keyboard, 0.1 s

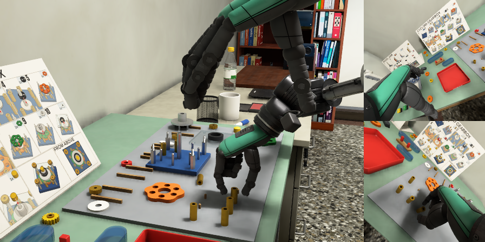R 110 369 769, 0 100 0, -99 0 11, 15, tips 15 26 124, 15 68 126, 6 43 74, -10 40 66, -21 39 59. L 74 101 434, 0 100 0, 98 0 -22, 96, tips 15 12 123, 21 -106 124, 4 -106 125, -13 -107 122, -28 -104 102. Base. Camera 408, 0 28 96, 100 -1 0

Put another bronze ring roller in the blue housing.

R> x6 thumb 0 2 0 index 0 -2 0
